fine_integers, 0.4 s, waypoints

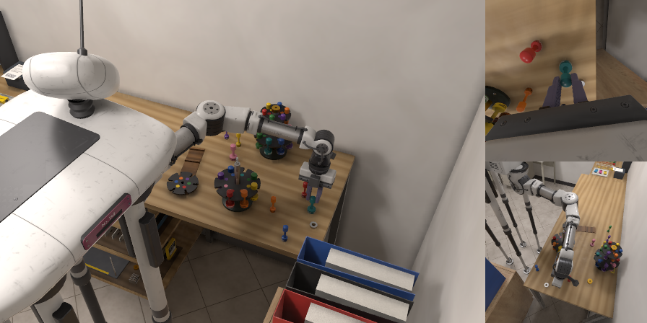R 685 -391 68, -13 -1 -99, 9 -100 0, 21. Base. Camera -402 -706 1256, 65 35 -68, 48 -88 0
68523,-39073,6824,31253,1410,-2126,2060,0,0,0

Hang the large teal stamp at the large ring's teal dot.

68721,-31878,11283,31177,1408,-2490,1055,-13,16,0
